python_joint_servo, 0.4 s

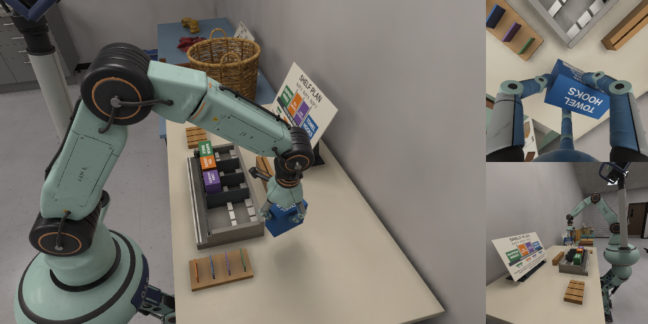R joints -5 21 99 10 55 -26, 469 83 184, -5 15 -99, 90 44 2, 52, tips 0 -32 146, 30 17 146, -30 17 146. Torso joints 278. Base. Camera 362 -422 821, 2 75 -66, 100 -5 -3
arm.servo_j([-0.096, 0.362, 1.734, 0.169, 0.954, -0.460])
arm.gripper.move(0.052)
arm.move_thumb(0.000, -0.032, 0.146)
arm.move_index(0.030, 0.017, 0.146)
arm.move_middle(-0.030, 0.017, 0.146)
torso.move(0.278)
base.move(0.000, 0.000, 0.000)

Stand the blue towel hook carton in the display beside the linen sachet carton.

arm.servo_j([-0.218, 0.236, 1.877, 0.091, 1.012, -0.970])
arm.gripper.move(0.037)
arm.move_thumb(0.000, -0.022, 0.142)
arm.move_index(0.011, 0.009, 0.139)
arm.move_middle(-0.011, 0.012, 0.140)
